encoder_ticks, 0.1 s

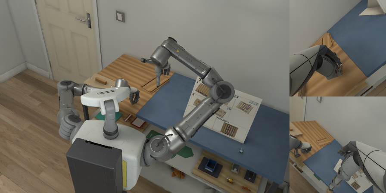R joints 116 65 -61 105 -85 102 -110, 482 -121 404, -1 0 -100, 100 -5 -1, 104, tips 9 -10 133, 25 112 135, 7 113 135, -11 113 131. L joints 68 51 -70 120 47 -70 65, 638 81 40, 0 0 -100, -92 38 0, 9, tips 16 -37 135, 26 -63 135, 7 -63 136, -11 -44 66. Torso joints 580. Base. Camera -664 -341 1258, 74 19 -65, 29 -96 4
3370,2790,1355,3246,1079,3207,795,104,9,-10,133,25,112,135,7,113,135,-11,113,131,2825,2633,1248,3410,2581,1254,2792,9,16,-37,135,26,-63,135,7,-63,136,-11,-44,66,580,0,0,2048

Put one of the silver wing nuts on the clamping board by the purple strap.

3370,2790,1355,3247,1079,3207,796,104,9,-10,133,25,112,135,7,113,135,-11,113,131,2831,2639,1253,3411,2594,1252,2787,0,16,-42,133,25,-62,134,7,-59,135,-11,-45,66,580,0,0,2048
